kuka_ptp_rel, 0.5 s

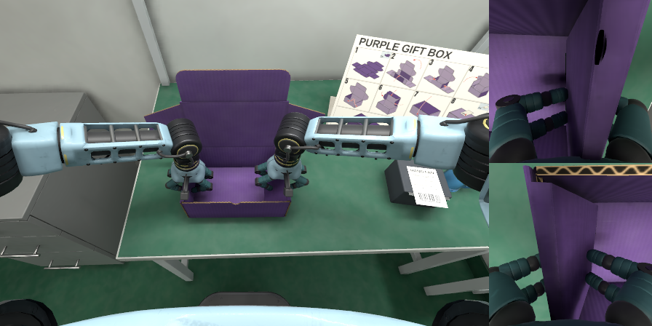R joints 76 31 -105 96 -105 69 158, 438 -96 40, 0 1 -100, -1 100 1, 36, tips 19 -25 109, 19 27 111, -19 28 112, -19 -24 109. L joints 75 35 -106 96 -109 73 159, 438 153 24, 0 11 -99, -3 99 11, 6, tips 19 13 109, 19 -9 108, -19 -10 108, -19 12 108. Torso joints 753. Base. Head 0 57. Camera 123 0 640, 54 0 -84, 0 -100 0

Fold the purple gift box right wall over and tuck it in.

R: PTP_REL {A1 -1.38, A2 3.69, A3 0.99, A4 0.92, A5 1.08, A6 -4.03, A7 -3.49}
R: GRIP(27.1)
R: SET_thumb({thumb_x 0.0, thumb_y 8.4, thumb_z 0.2})
R: SET_index({index_x 0.0, index_y 0.8, index_z -1.2})
R: SET_ring({ring_x 0.0, ring_y 5.1, ring_z 0.3})
L: PTP_REL {A1 -0.02, A2 4.49, A3 2.10, A4 3.08, A5 2.28, A6 -3.37, A7 -3.83}
L: GRIP(37.8)
L: SET_thumb({thumb_x 0.0, thumb_y 14.6, thumb_z 3.2})
L: SET_index({index_x 0.0, index_y -19.2, index_z 3.2})
L: SET_middle({middle_x 0.0, middle_y -17.6, middle_z 3.6})
L: SET_ring({ring_x 0.0, ring_y 15.4, ring_z 3.6})
